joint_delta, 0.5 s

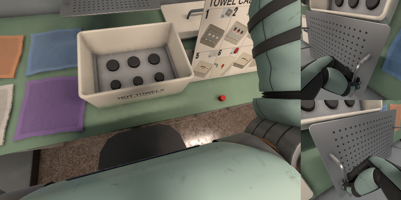R joints 122 36 -101 42 136 -78 -56, 744 -146 1012, 52 -48 -70, 1 83 -56, 1, tips 13 30 104, 18 42 105, 3 45 105. L joints 105 35 -54 45 103 -100 -48, 742 166 1011, 52 48 -70, 0 83 56, 0, tips 13 -32 104, 21 -40 105, 3 -46 105. Torso joints 155. Base. Camera 183 -15 1236, 29 -12 -95, -22 -97 6

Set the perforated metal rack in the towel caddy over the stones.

R578631427793396630617499t503522491i498485493m500494497 L453607490776487498663500t502479490i496510496m501507497
